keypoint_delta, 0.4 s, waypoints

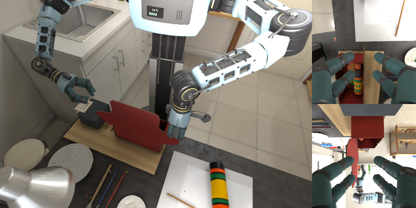R -275 581 528, 84 42 -33, 36 0 93, 32, tips 18 -24 131, 19 24 131, -19 24 131, -19 -24 131. L 102 546 335, 5 100 -2, -36 0 -93, 32, tips 19 24 131, 19 -24 131, -19 -24 131, -19 24 132. Base. Camera 785, 3 76 64, 100 -4 0

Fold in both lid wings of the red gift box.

R511511464504499512496499491t500506500i500495500m500495500r500505500 L488515505503499508496499492t500496500i500505500m500504500r500494499
